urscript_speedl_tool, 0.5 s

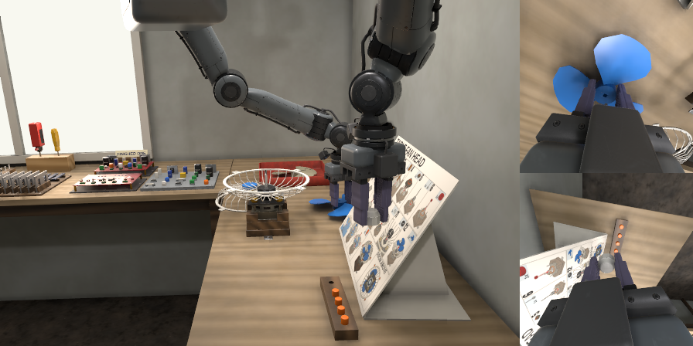R 180 266 685, 0 100 0, -94 -1 -33, 30. L 238 438 1257, 0 100 0, -94 0 -34, 39. Base. Camera 473, -1 26 97, 100 4 0

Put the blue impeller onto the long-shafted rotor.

speedl(in_tool([0.000, 0.000, 0.000, 0.00, 0.00, 0.00]), a=5) # right
rq_move(254) # right
speedl(in_tool([0.009, 0.028, -0.144, -0.01, 0.00, -0.02]), a=5) # left
rq_move(176) # left
set_base([0.000, 0.000, 0.000])
